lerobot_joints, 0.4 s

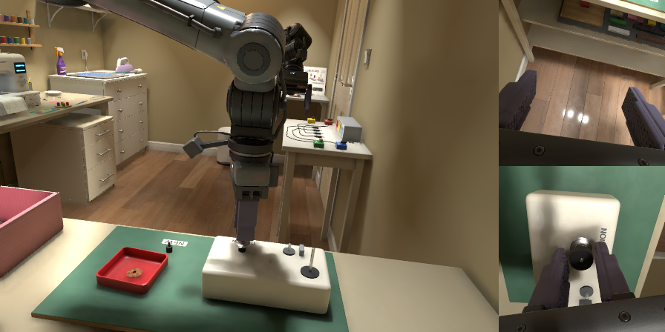R joints 24 66 -40 81 -73 -19 76, 395 -518 910, 0 0 -100, -25 97 0, 31. L joints 42 32 -53 98 -66 -9 -135, 455 4 1034, 1 -69 -72, -100 -5 3, 94. Torso joints 651. Base. Camera 441 -1013 1190, -9 94 -33, 99 12 7
{"right_j1.pos": 24.2, "right_j2.pos": 66.0, "right_j3.pos": -40.0, "right_j4.pos": 80.8, "right_j5.pos": -73.1, "right_j6.pos": -19.1, "right_j7.pos": 76.4, "right_grip.pos": 33, "left_j1.pos": 41.9, "left_j2.pos": 32.0, "left_j3.pos": -52.7, "left_j4.pos": 98.0, "left_j5.pos": -66.5, "left_j6.pos": -8.7, "left_j7.pos": -134.7, "left_grip.pos": 100, "t1.pos": 651.0, "forward.pos": 0.0, "left.pos": 0.0, "turn_left.pos": 0.0}

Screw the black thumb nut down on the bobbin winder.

{"right_j1.pos": 27.9, "right_j2.pos": 67.8, "right_j3.pos": -46.5, "right_j4.pos": 81.6, "right_j5.pos": -70.6, "right_j6.pos": -16.6, "right_j7.pos": 26.5, "right_grip.pos": 33, "left_j1.pos": 41.9, "left_j2.pos": 32.0, "left_j3.pos": -52.7, "left_j4.pos": 98.0, "left_j5.pos": -66.5, "left_j6.pos": -8.7, "left_j7.pos": -134.7, "left_grip.pos": 100, "t1.pos": 651.0, "forward.pos": -0.1, "left.pos": -0.2, "turn_left.pos": 0.0}
